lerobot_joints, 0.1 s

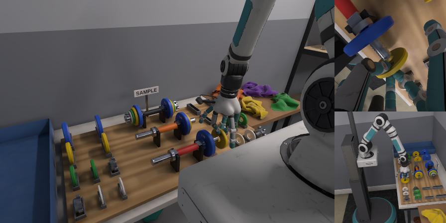R joints 23 31 126 4 24 63, 437 -152 124, 0 3 -100, 1 -100 -3, 8, tips 0 -13 146, 89 -29 145, 7 9 145, -6 10 146, -89 -29 145. Torso joints 777. Base. Camera -9 324 561, 76 -41 -50, -46 -89 1
{"j1.pos": 22.9, "j2.pos": 31.2, "j3.pos": 126.0, "j4.pos": 3.7, "j5.pos": 23.6, "j6.pos": 63.2, "grip.pos": 5, "thumb_x.pos": 0.0, "thumb_y.pos": -12.8, "thumb_z.pos": 146.1, "index_x.pos": 89.1, "index_y.pos": -28.6, "index_z.pos": 145.4, "middle_x.pos": 6.6, "middle_y.pos": 9.5, "middle_z.pos": 145.5, "ring_x.pos": -6.2, "ring_y.pos": 9.5, "ring_z.pos": 145.9, "little_x.pos": -88.7, "little_y.pos": -28.8, "little_z.pos": 145.1, "t1.pos": 776.9, "forward.pos": 0.0, "left.pos": 0.0, "turn_left.pos": 0.0}

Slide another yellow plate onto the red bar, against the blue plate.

{"j1.pos": 22.4, "j2.pos": 30.8, "j3.pos": 126.5, "j4.pos": 4.4, "j5.pos": 23.4, "j6.pos": 63.1, "grip.pos": 10, "thumb_x.pos": 0.0, "thumb_y.pos": 18.0, "thumb_z.pos": 121.9, "index_x.pos": 88.8, "index_y.pos": -28.4, "index_z.pos": 145.6, "middle_x.pos": -0.4, "middle_y.pos": -14.5, "middle_z.pos": 128.5, "ring_x.pos": 1.8, "ring_y.pos": -15.4, "ring_z.pos": 127.8, "little_x.pos": -89.6, "little_y.pos": -28.8, "little_z.pos": 145.2, "t1.pos": 777.1, "forward.pos": 0.0, "left.pos": -0.2, "turn_left.pos": 0.0}
